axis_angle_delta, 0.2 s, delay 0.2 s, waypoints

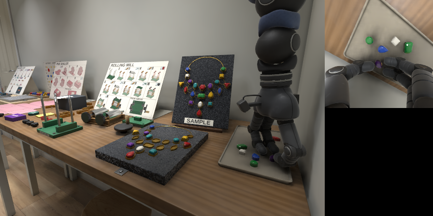R -201 -853 12, -6 -9 -99, 85 -53 -1, 20, tips 0 -22 158, 15 21 160, -15 21 160. Base. Camera -388 -424 228, 84 -50 -23, -51 -86 -1

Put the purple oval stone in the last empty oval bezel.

position: 0.0 0.0 -0.2; rotation: -0.85 0.27 -0.45 0.2; gripper: 1.3; thumb: 0.0 0.4 0.0; index: 0.0 -0.4 0.0; middle: 0.0 -0.5 0.0
base: 0.0 0.0 0.0
